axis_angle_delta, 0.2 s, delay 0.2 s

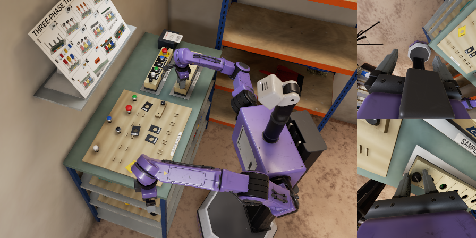R 305 -564 88, 0 0 -100, 16 -99 0, 33. L 564 160 320, 0 0 -100, 0 -100 0, 94. Base. Camera 568 611 1397, -13 -58 -81, -98 18 3

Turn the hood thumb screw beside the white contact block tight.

right position: -0.1 0.0 0.0; rotation: 0.00 0.00 -1.00 29.8; gripper: 1.8
left position: 0.0 0.0 0.0
base: 0.0 0.0 0.0
